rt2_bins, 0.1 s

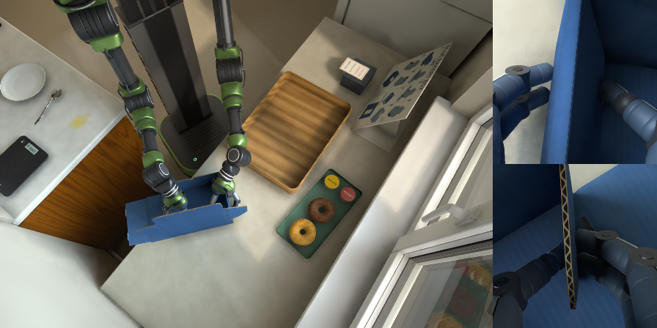R 596 -372 827, 36 -40 -84, -74 -67 0, 0, tips 0 -8 145, 12 7 146, -12 6 146. L 675 -185 834, 59 -35 -73, -34 -93 17, 39, tips 0 30 145, 12 -25 146, -12 -28 146. Base. Camera 999 -258 2120, -32 18 -93, 56 83 -3

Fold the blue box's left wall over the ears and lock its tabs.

0 128 128 128 128 128 128 255 128 128 128 128 128 128 128 128 128 128 128 128 129 127 128 208 128 128 128 128 128 128 128 128 128 128 128 128
